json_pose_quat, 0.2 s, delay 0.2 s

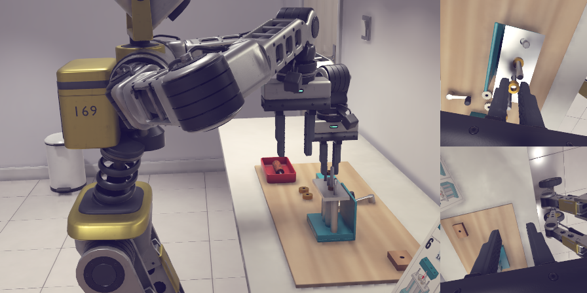R 317 -263 293, 0 0 -100, -100 1 0, 36. L 450 4 156, 0 0 -100, -100 0 0, 15. Base. Camera 140 -1178 581, 5 96 -29, 100 -6 -3
{"right": {"position": [0.317, -0.263, 0.293], "rotation": [0.002, 0.704, -0.711, -0.001], "gripper": 0.036}, "left": {"position": [0.450, 0.004, 0.156], "rotation": [0.001, -0.707, 0.708, 0.002], "gripper": 0.015}, "base": [0.000, 0.000, 0.000]}

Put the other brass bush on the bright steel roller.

{"right": {"position": [0.316, -0.263, 0.292]}, "left": {"position": [0.449, 0.004, 0.145], "rotation": [0.002, -0.706, 0.708, 0.002], "gripper": 0.000}}
